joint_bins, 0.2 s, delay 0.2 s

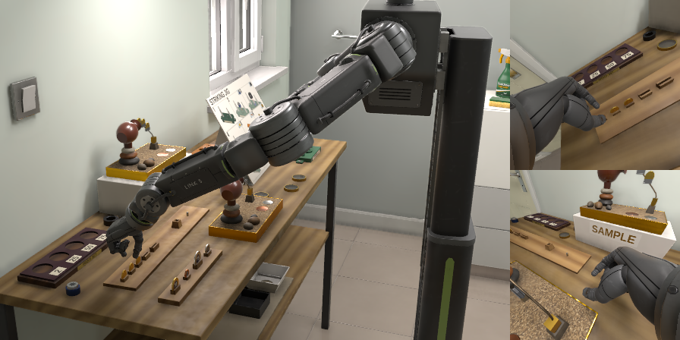R joints 41 47 -81 92 31 -15 79, 496 -114 60, -4 60 -80, 100 6 0, 14, tips 13 20 104, 13 58 105, 5 36 62, -8 34 55, -18 33 50. L joints 54 53 -83 61 97 -23 -2, 591 366 71, -2 -22 -98, -100 6 0, 6, tips 13 -26 104, 13 -53 106, 5 -36 63, -8 -34 55, -18 -33 50. Torso joints 868. Base. Camera 52 1550 721, 20 -92 -34, -98 -21 0

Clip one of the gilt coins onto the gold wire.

128 128 128 128 128 128 128 45 128 128 128 128 128 128 128 128 128 128 128 128 128 128 128 123 121 136 116 134 126 114 20 128 128 128 128 128 128 128 128 128 128 128 128 128 128 128 128 128 128 128
